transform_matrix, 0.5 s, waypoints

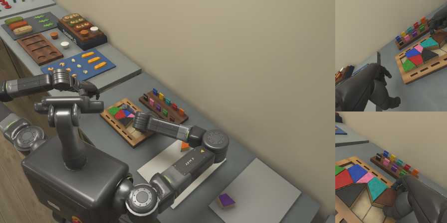R 446 21 43, 5 26 -96, 99 -10 2, 30, tips 15 16 124, 15 76 126, 6 45 62, -10 43 56, -22 42 51. L 393 299 114, 0 0 -100, -98 18 0, 38, tips 15 -10 124, 15 -83 126, 6 -44 74, -10 -40 66, -22 -39 60. Base. Camera -225 -393 986, 63 28 -73, 47 -88 6
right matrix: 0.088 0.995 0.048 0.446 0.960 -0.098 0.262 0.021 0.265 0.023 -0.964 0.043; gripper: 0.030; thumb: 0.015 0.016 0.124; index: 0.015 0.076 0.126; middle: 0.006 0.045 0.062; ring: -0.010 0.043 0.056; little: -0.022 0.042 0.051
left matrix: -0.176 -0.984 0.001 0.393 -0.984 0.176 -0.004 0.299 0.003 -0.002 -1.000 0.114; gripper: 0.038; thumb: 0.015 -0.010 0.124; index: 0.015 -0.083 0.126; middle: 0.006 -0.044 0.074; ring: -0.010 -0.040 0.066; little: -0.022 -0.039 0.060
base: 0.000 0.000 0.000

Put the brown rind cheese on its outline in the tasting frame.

right matrix: 0.089 0.995 0.048 0.446 0.960 -0.098 0.261 0.020 0.264 0.023 -0.964 0.051; gripper: 0.034; thumb: 0.015 0.012 0.124; index: 0.015 0.078 0.125; ring: -0.011 0.043 0.055; little: -0.021 0.041 0.051
left matrix: -0.230 -0.973 0.000 0.396 -0.973 0.230 -0.005 0.271 0.005 -0.001 -1.000 0.110; gripper: 0.039; index: 0.015 -0.084 0.126
